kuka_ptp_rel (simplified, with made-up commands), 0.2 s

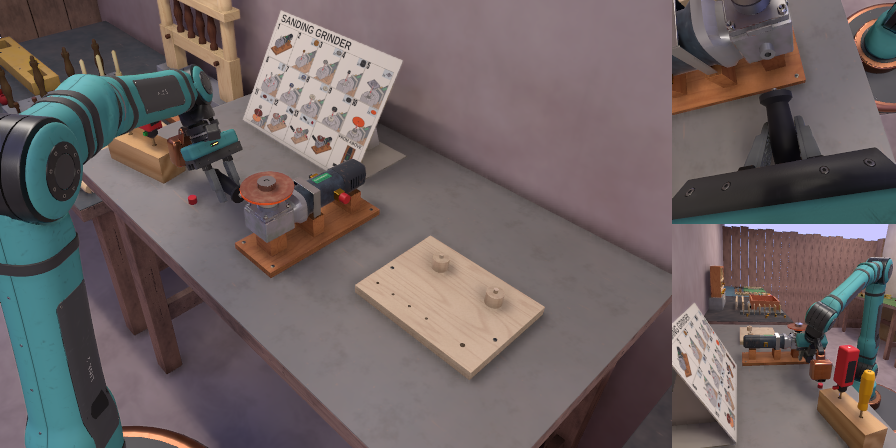R joints -71 6 106 -23 89 -45, 327 501 72, 26 -43 -86, -86 -51 -1, 30. Base. Camera 341 -538 810, 16 76 -63, 98 -20 0

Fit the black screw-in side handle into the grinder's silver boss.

PTP_REL {A1 1.81, A2 -1.38, A3 1.59, A4 -0.62, A5 -0.84, A6 -1.46}
GRIP(18.6)
